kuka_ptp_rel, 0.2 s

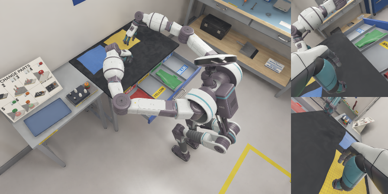R joints 127 20 -87 39 122 -74 -77, 999 -106 885, 14 1 -99, 0 100 1, 61, tips 21 17 153, 30 99 155, 6 99 154. L joints 130 45 -86 86 121 -72 -52, 795 150 936, 0 -1 -100, -1 100 -1, 57, tips 22 -19 153, 30 -97 155, 6 -97 155. Torso joints 276. Base. Camera -5 928 2158, 31 -44 -84, -75 -66 7

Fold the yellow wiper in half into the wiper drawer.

R: PTP_REL {A1 -0.43, A2 -1.45, A3 0.34, A4 -3.08, A5 0.00, A6 -0.64, A7 -1.61}
R: GRIP(62.0)
L: PTP_REL {A1 -0.09, A2 -0.61, A3 0.14, A4 -1.02, A5 -0.03, A6 -0.29, A7 -0.34}
L: GRIP(57.6)
